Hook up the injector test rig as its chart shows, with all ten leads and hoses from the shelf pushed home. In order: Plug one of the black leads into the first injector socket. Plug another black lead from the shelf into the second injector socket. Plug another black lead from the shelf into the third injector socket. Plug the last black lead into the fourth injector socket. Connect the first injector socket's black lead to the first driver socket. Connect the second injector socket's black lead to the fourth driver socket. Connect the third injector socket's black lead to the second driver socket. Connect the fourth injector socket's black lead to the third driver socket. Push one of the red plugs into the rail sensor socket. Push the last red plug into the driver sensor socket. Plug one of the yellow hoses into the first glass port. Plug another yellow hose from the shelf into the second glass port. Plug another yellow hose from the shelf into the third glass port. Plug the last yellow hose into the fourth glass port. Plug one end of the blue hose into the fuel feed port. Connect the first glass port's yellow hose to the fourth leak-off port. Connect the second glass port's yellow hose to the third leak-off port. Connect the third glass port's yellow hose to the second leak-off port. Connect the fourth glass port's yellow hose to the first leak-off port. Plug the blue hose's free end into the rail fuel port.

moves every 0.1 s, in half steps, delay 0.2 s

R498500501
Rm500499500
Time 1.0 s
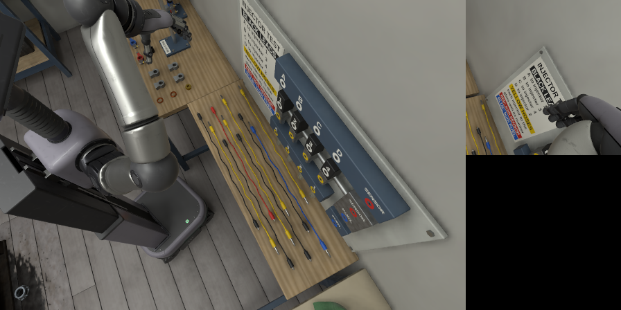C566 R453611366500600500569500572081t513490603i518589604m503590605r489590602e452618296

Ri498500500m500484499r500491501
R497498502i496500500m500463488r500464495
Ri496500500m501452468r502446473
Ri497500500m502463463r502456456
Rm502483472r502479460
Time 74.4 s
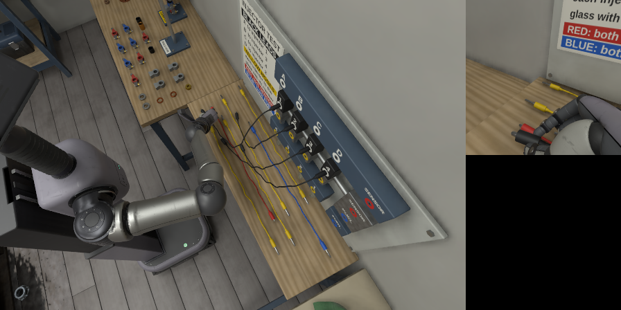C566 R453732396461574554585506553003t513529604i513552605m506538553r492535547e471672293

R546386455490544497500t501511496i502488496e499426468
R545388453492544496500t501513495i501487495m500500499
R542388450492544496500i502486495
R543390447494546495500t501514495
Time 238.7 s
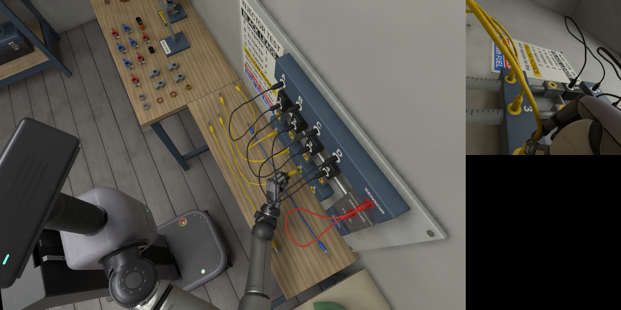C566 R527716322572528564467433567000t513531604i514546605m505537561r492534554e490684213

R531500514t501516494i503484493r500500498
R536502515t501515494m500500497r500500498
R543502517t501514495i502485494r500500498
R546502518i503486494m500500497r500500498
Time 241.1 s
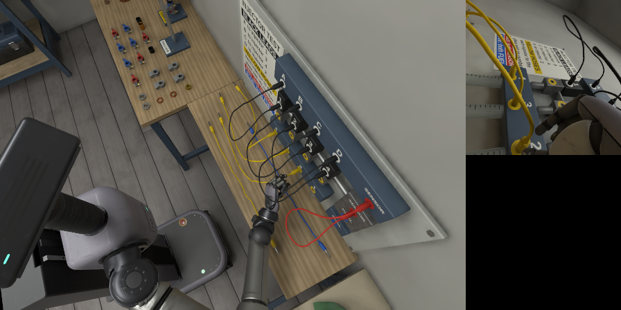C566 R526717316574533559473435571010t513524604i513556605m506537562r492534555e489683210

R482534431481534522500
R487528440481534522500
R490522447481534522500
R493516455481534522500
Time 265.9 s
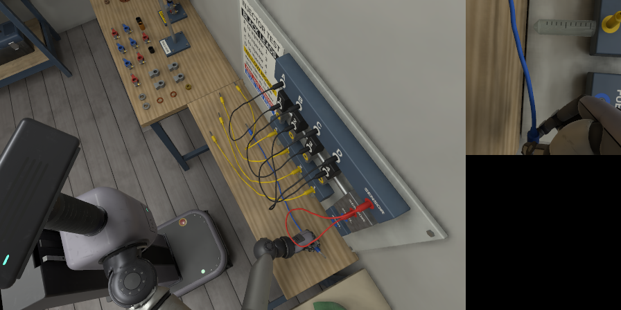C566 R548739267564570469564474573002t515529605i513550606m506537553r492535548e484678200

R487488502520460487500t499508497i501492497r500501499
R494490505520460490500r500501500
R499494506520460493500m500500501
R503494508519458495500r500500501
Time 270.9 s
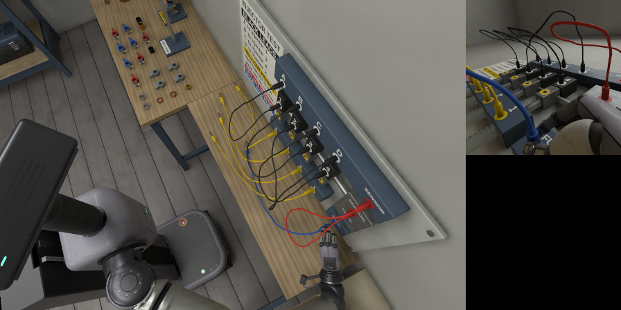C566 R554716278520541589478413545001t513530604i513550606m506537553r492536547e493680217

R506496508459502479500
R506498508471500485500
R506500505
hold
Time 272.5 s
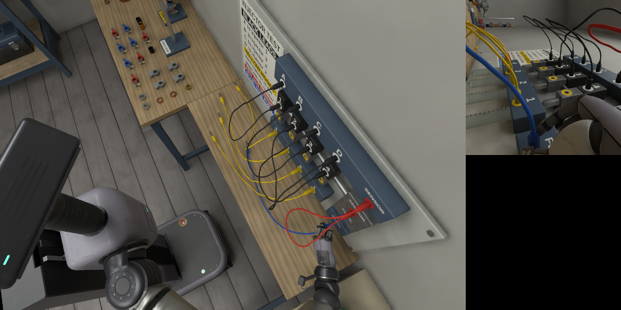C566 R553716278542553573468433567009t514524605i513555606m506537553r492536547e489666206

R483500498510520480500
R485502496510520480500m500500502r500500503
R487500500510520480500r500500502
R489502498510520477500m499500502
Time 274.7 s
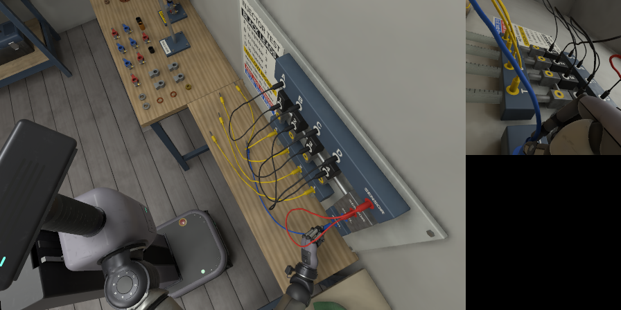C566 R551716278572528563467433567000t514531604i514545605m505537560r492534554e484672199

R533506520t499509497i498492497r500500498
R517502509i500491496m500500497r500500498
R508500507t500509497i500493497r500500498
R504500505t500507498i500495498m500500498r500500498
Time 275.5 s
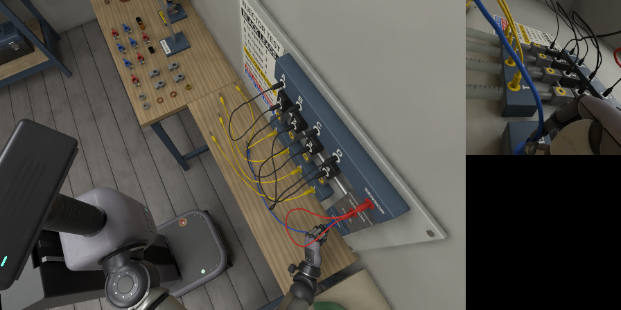C566 R554716279572528563467433567000t513531604i515545605m505537554r492534550e485672201

Rr500501499
R504500505t500504499i500498499m500500502r500500501
R500498503t500498500i499505500m500498504r500499505
Rt500494500i499509500m500500505r500498507
R497498500t500493500i499510500m500500504
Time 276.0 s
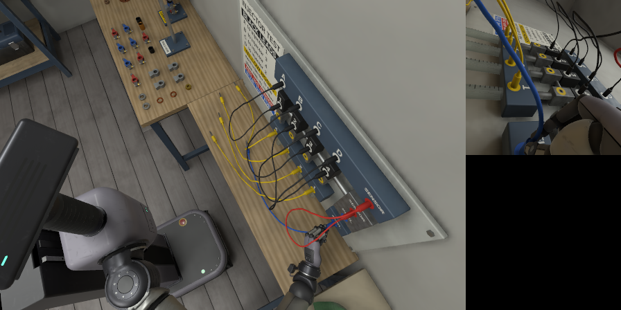C566 R553716279572528563467433567000t512530604i514545605m505538554r492535549e485672201

R487494490t500494500m500500502r500500503
R469490479501502502500m500500502
R438496474506506505500t500499500i499500500m500500502
R409506479512510513500
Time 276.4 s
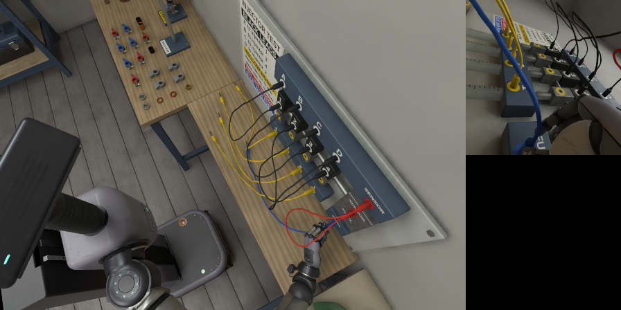C566 R553716278572528563467433567009t512524604i513555605m505537559r492534555e484671200

R392520499519514521500t500501500m500500502
R387526523521516527500
R397524556520516530500
R408520580520516533500m500500501e517522519
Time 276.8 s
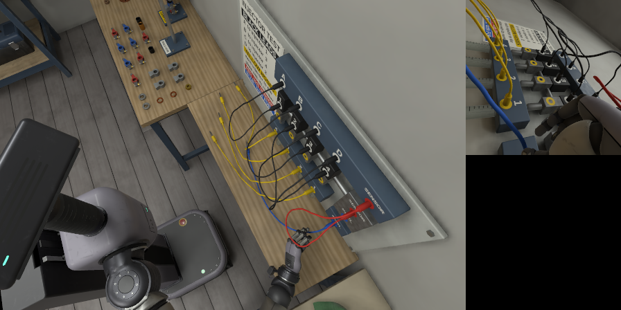C566 R537717275574530561478426563010t512524604i513555605m505537561r492534555e477671191

R420516596520516533500e537532542
R425516602518516534500
R427514606520516533500
R427514606521516534500
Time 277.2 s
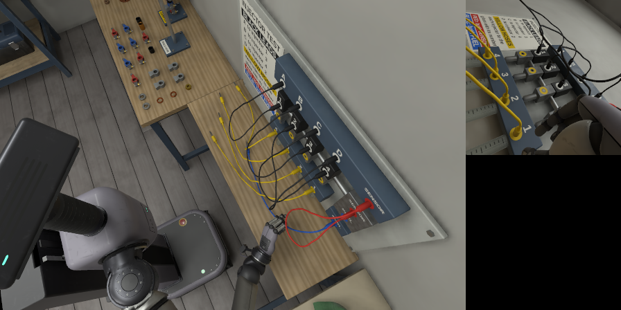C566 R522721288573537557499416555009t512524604i513555605m506537562r492534555e478675193

R430514606523516533500
R431516605521516531500e539568608
R435516602522516529500e526574611
R440514593519514525500e511572604
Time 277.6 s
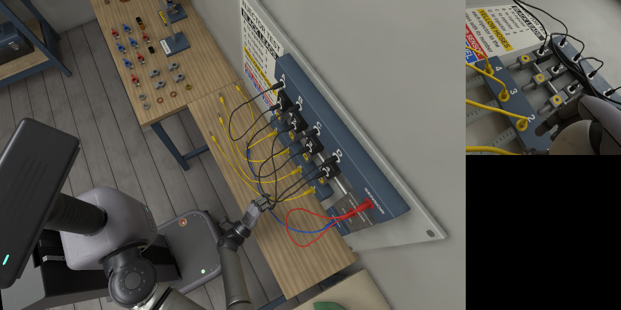C566 R509724306571544555521412542009t512524604i513555605m506537562r492534555e488683208

R452510572516510518500
R465508549511506512500
R479504526
R491500512502502503500
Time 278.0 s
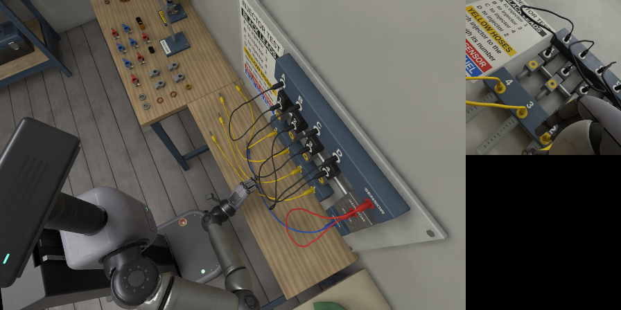C566 R500726321569548555537412530009t512524604i513555605m506537562r492534555e491695226

hold
hold
R498500501
hold
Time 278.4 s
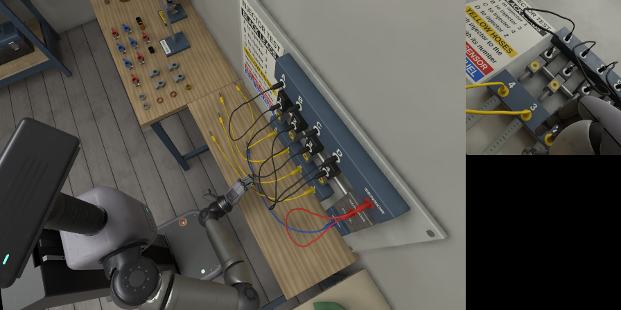C566 R498727324568548555539412528009t512524604i513555605m506537562r492534555e491697230

hold
hold
R498500501
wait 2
B500503502
B500512510
B499525521
B498538533
B498549542
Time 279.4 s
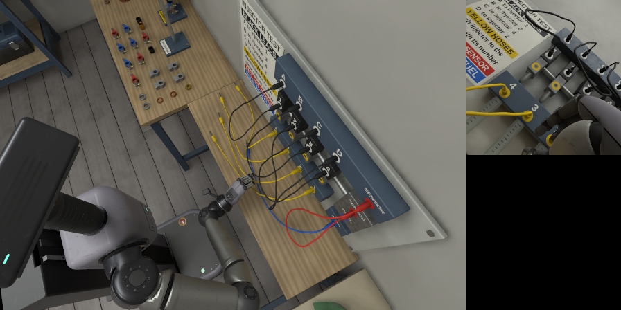C566 R497727325568548556539412528009t512524604i513555605m506537562r492534555e490697233

B497557549
B497563553
B496565555
B496565555
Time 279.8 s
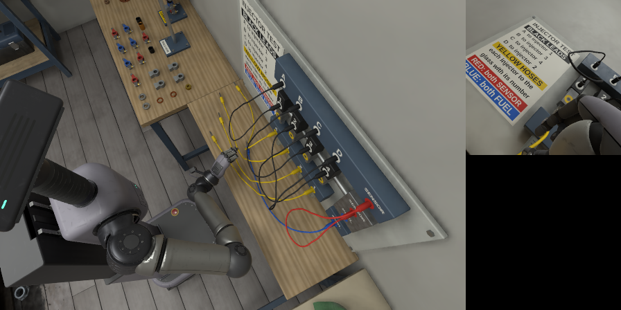C566 R480727354561548563535412533009t512524604i513555605m506537562r492534555e484698261

B496561553
R499498498 B497555548
B498547541
B499536531
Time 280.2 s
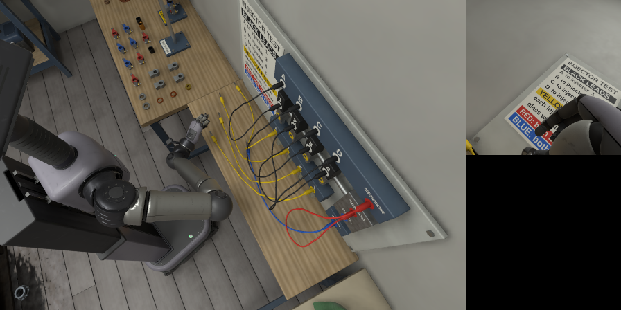C566 R451727390550548572529412538009t512524604i513555605m506537562r492534555e470697298

B499523521
B499510509
hold
hold
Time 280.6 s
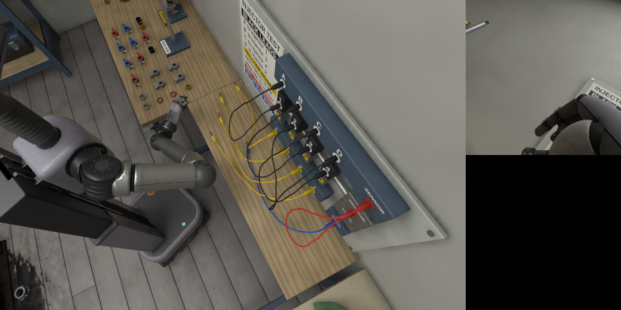C566 R431727409543548576525412541009t512524604i513555605m506537562r492534555e459697319

hold
hold
hold
hold
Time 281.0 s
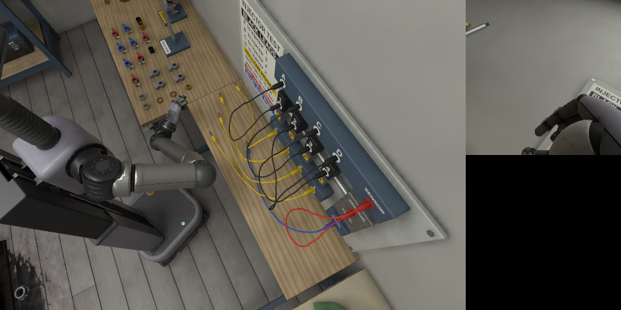C566 R431727408542548577525412541009t512524604i513555605m506537562r492534555e459697319

hold
R508500501499500506500
R521500504498502514500
R540500507495502526500
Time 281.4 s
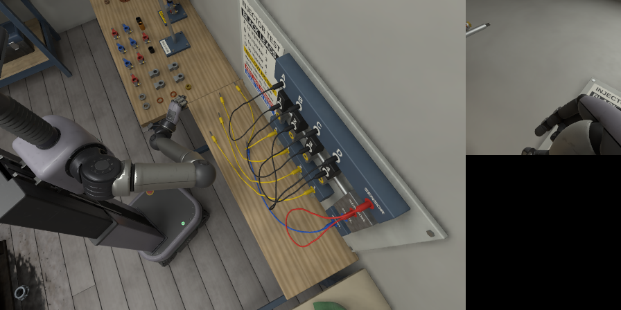C566 R431727409542548577525412541009t512524604i513555605m506537562r492534555e459697319

R554500509494504535500
R566500510493504540500
R568500511493506543500
R568500511494506545500
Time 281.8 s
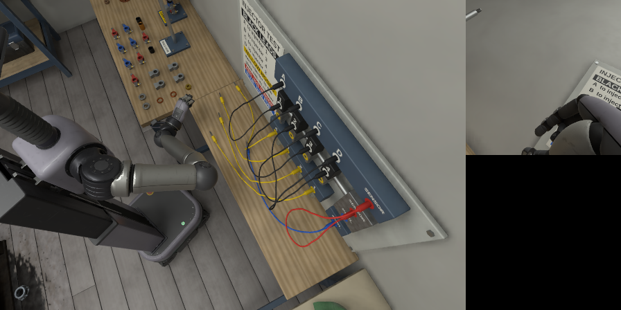C566 R438728410535556575540419543009t512524604i513555605m506537562r492534555e461695316

R568500511492504546500
R568500511492504546500
R568502511492504546500
R568502511493506543500e506478475
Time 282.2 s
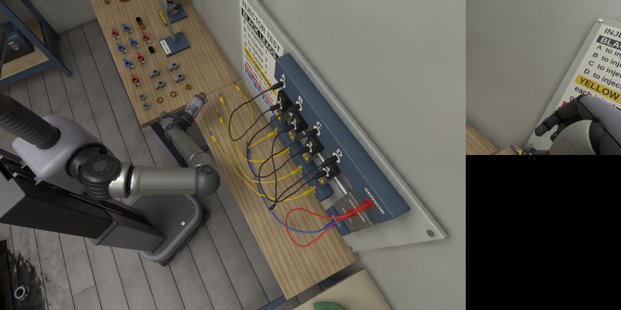C566 R450728412520567571561434544009t512524604i513555605m506537562r492534555e464689311

R570502512493506543500
R568504511493506543500
R570506512494504545500
R568508514494504545500
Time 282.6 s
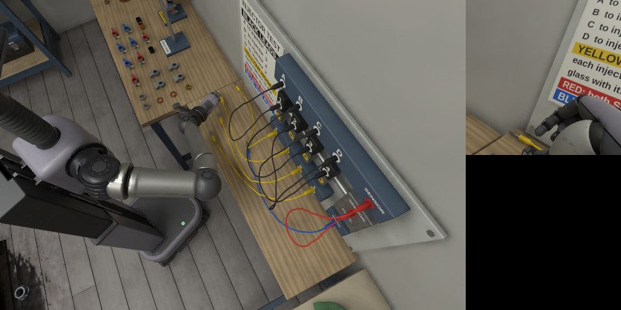C566 R462729413504574568577455545009t512524604i513555605m506537562r492534555e465684307

R568510514494504545500
R566512515491506544500
R567514519493506543500
R568524526494504535500
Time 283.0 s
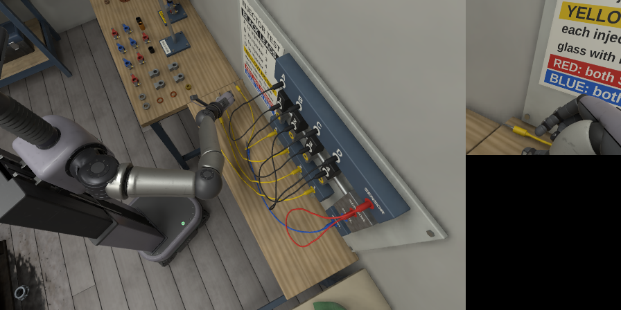C566 R473731415485574565588480544009t512524604i513555605m506537562r492534555e466679306

R567532532495502524500
R553536533498502511500
R535530529
R516520518
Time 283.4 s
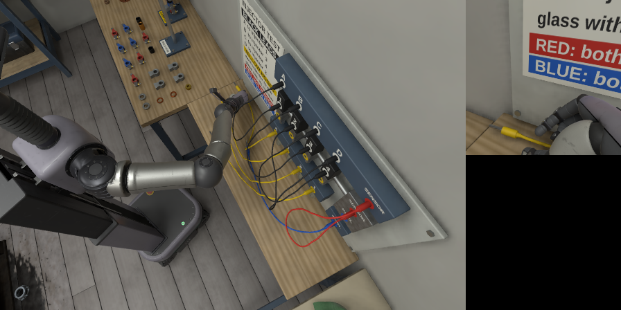C566 R485736420471572563591499542009t512524604i513555605m506537562r492534555e467675313

hold
R498502501500500500500
hold
hold
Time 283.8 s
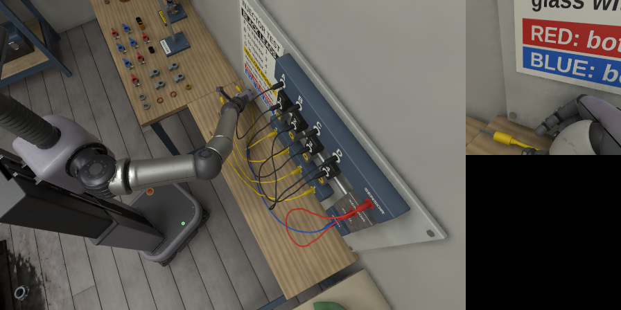C566 R488739423471572563591500542009t512524604i513555605m506537562r492534555e466676319

R496504511
R494512525500502500500
R492524549
R490534566500504500500
R488544564
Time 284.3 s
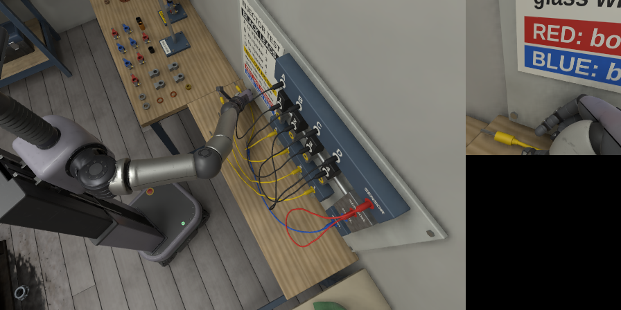C566 R488740425471572563591500542009t512524604i513555605m506537562r492534555e465677321

R488552550
R490544530
R495532516499502498500
Ri500501501
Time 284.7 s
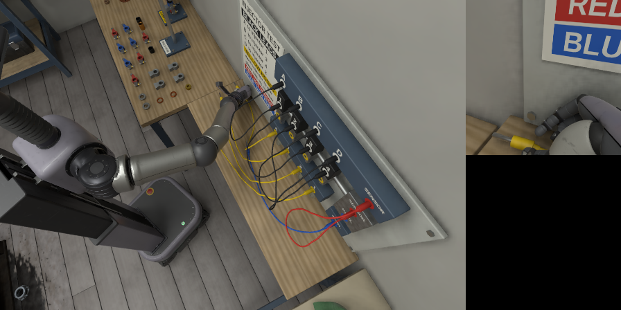C566 R487748435472572564592500540009t512524604i513555605m506537562r492534555e461683333

Rt499501500i500501500
Rt499507499i501495499m500500499r500500499
R497510502t500513497i502490497m500500497r500500497
R497510502t499513496i501489497
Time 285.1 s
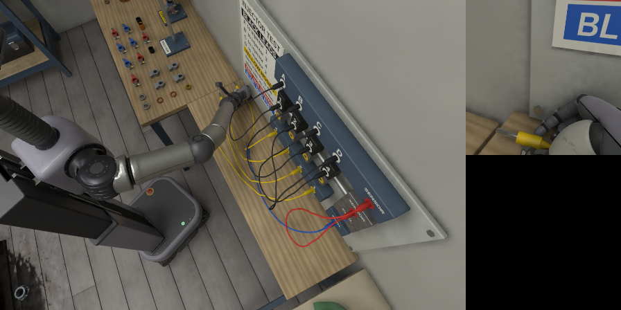C566 R486750437473572564592500539008t514524604i513552605m506537562r492534555e459686336

Rt498506498i500495499m500500497
Rt497498500i499503501m500500497r500500498
Rr500501498
Rt498501500i500501500m499500500r500501500
